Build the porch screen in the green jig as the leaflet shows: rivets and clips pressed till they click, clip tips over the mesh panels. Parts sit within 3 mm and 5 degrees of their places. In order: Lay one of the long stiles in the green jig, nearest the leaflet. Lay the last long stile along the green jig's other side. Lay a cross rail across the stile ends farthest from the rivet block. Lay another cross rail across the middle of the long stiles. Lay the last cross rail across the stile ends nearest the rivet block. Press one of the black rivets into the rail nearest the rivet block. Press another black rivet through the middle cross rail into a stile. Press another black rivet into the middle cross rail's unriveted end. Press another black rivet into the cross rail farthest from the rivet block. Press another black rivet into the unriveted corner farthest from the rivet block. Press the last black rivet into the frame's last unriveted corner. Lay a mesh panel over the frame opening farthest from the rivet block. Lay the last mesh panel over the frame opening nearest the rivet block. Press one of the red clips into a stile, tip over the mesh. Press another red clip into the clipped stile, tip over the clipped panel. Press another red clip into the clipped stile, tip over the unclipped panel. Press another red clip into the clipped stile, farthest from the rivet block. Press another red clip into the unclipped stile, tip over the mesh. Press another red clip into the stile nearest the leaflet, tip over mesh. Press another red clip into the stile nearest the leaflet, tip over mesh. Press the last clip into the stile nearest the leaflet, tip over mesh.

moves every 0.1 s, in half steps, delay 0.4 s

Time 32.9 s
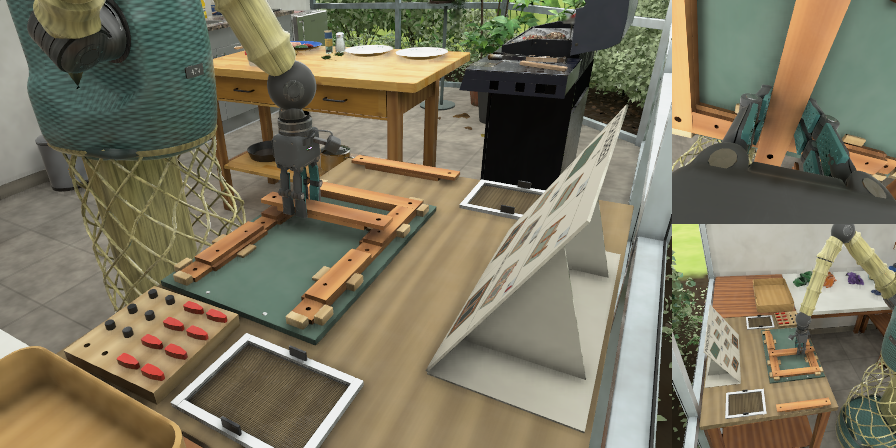C528 R475605468500600500449500414039e416443464

hold
hold
R500510500
R499520502
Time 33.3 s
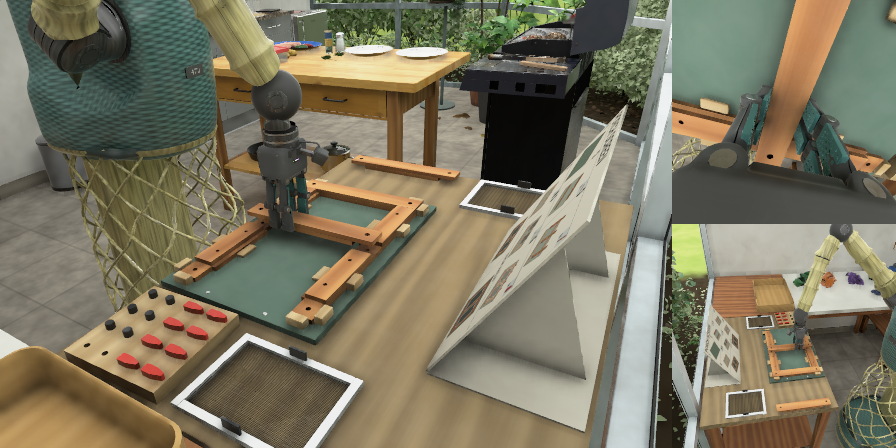C528 R469606457500600501448501414039e410444457

R499520502
R500510500
R501504503
hold
